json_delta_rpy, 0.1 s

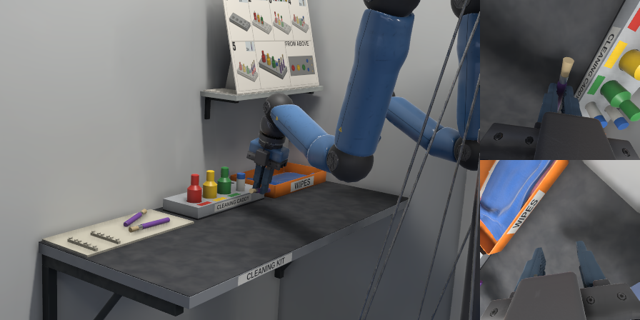R 428 -274 97, 42 0 -91, -52 -82 -24, 50. L 498 42 67, 23 -4 -97, 96 20 21, 12. Base. Camera -567 1476 517, 61 -77 -21, -78 -63 5

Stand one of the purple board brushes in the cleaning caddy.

{"left": {"position": {"x": 0.1, "y": -3.6, "z": 3.4}, "rotation": {"roll": 2.6, "pitch": -1.5, "yaw": -2.5}, "grip": 0.00}}
